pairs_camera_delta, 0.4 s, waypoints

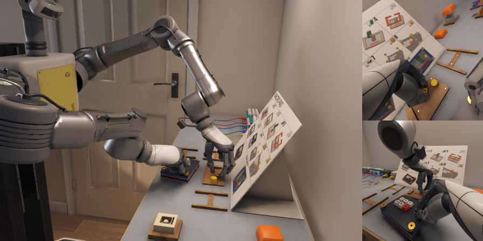R -15 155 956, 23 61 76, 97 -18 -15, 5, tips 17 41 134, 26 61 135, 7 63 136, -11 44 71. L 121 167 975, -2 95 30, -83 -18 52, 19, tips 16 -33 134, 26 -68 135, 7 -68 135, -11 -43 71. Base. Camera 481, 2 -95 -30

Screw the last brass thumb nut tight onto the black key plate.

R: position x=+0 y=+16 z=+5 rotation rx=-0.3 ry=+0.2 rz=+0.8 grip=+23 thumb thumb_x=-4 thumb_y=-22 thumb_z=+2 index index_x=+0 index_y=+0 index_z=+0 middle middle_x=-1 middle_y=+1 middle_z=+1 ring ring_x=+0 ring_y=+0 ring_z=+0 | L: position x=+1 y=+9 z=+3 rotation rx=+0.0 ry=-0.1 rz=+0.1 grip=+1 thumb thumb_x=+0 thumb_y=+0 thumb_z=+0 index index_x=-1 index_y=+0 index_z=+0 middle middle_x=+0 middle_y=+0 middle_z=-1 ring ring_x=+0 ring_y=+0 ring_z=+0 | base forward=+0 left=+0 turn_left=+0.0
